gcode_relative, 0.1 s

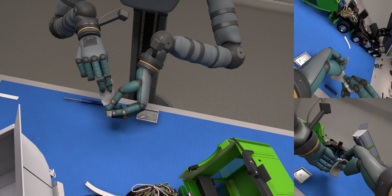R 494 -35 129, 51 36 -78, 77 19 60, 0, tips 16 38 123, 24 53 125, 6 52 124, -10 43 56, -22 42 51. L 534 -15 95, 48 -82 -32, -63 -57 52, 0, tips 15 -46 121, 21 -56 126, 4 -54 127, -14 -51 124, -27 -48 108. Camera 1037 115 747, -65 -5 -76, -18 98 9

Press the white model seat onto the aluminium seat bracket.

T1 G91 G1 X-0.5 Y-0.7 Z0.2
T2 G91 G1 X0.0 Y1.0 Z-0.3 A0.0 B0.0 C0.0 S0.2
